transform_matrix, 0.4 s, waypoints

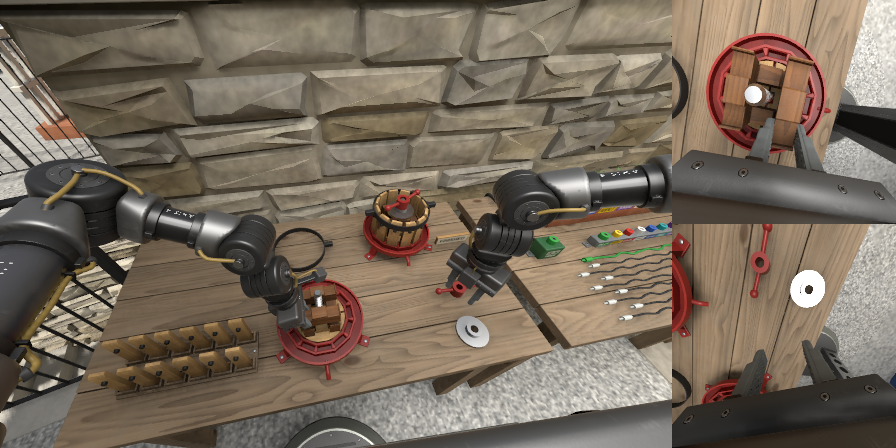R 400 -350 211, 0 1 -100, -83 -56 0, 50. L 401 35 164, 2 -26 -97, -100 -7 0, 27. Base. Camera 129 -9 776, 68 -8 -73, -12 -99 0
right matrix: 0.556 -0.831 -0.005 0.400 -0.831 -0.556 0.006 -0.350 -0.008 0.000 -1.000 0.211; gripper: 0.050
left matrix: 0.065 -0.998 0.021 0.401 -0.964 -0.068 -0.257 0.035 0.258 -0.004 -0.966 0.164; gripper: 0.027
base: 0.000 0.000 0.000

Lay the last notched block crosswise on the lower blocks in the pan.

right matrix: 0.556 -0.831 -0.005 0.400 -0.831 -0.556 0.006 -0.350 -0.008 0.001 -1.000 0.211
left matrix: 0.068 -0.997 0.022 0.403 -0.963 -0.071 -0.258 0.032 0.259 -0.004 -0.966 0.147; gripper: 0.015
